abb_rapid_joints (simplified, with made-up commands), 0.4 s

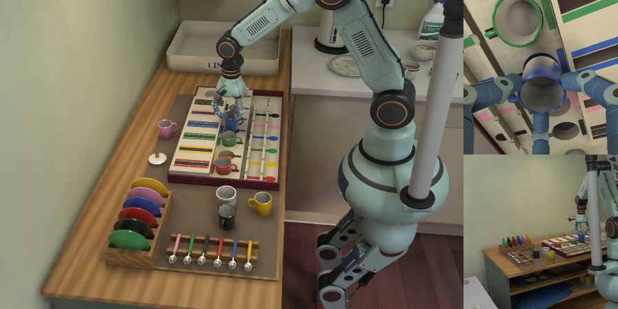R joints 12 23 105 1 47 37, 463 -102 106, 0 -1 -100, 64 -76 0, 43, tips 0 -29 146, 27 15 146, -25 15 146. Torso joints 304. Base. Camera 315 1126 940, 9 -77 -63, -99 -12 0
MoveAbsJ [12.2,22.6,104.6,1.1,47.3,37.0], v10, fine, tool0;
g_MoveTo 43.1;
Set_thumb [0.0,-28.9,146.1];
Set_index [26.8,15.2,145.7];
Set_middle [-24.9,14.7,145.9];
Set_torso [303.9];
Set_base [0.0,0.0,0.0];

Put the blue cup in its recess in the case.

MoveAbsJ [12.3,23.3,104.5,1.6,47.3,35.5], v20, fine, tool0;
g_MoveTo 28.6;
Set_thumb [0.0,-18.3,142.5];
Set_index [14.8,7.6,140.8];
Set_middle [-11.9,6.8,140.3];
